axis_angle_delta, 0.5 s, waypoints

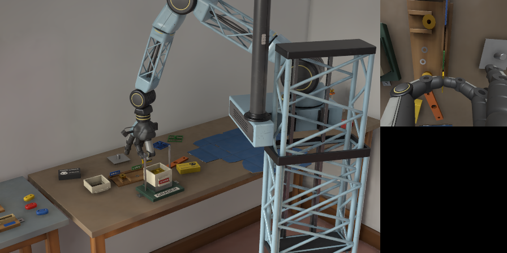R 440 522 52, 1 1 -100, 94 34 1, 0, tips 0 -12 158, 30 102 173, 0 7 160, -30 109 170. Base. Camera -1707 788 1078, 90 -20 -38, -21 -98 0

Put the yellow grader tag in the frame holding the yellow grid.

position: -0.6 -0.2 1.4; rotation: -0.95 0.29 0.08 0.6; thumb: 0.0 0.7 -0.4; index: 0.0 -0.7 0.3; middle: 0.0 -1.1 -0.6; ring: 0.0 -0.1 0.0
base: 0.0 0.0 0.0
